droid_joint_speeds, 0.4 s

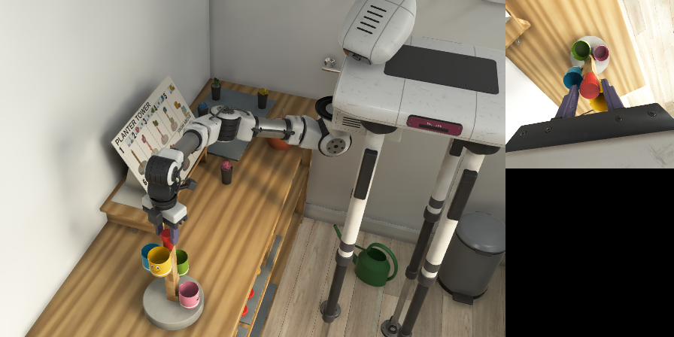R joints -23 103 -80 65 -82 104 -161, 582 516 1092, 0 0 -100, -95 33 0, 43. Torso joints 653. Base. Camera 129 1384 2164, 19 -73 -66, -96 -29 4

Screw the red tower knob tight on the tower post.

[0.00, 0.00, 0.00, 0.00, 0.00, 0.00, -0.01, 0.98, 0.000, 0.000, 0.000, 0.000]
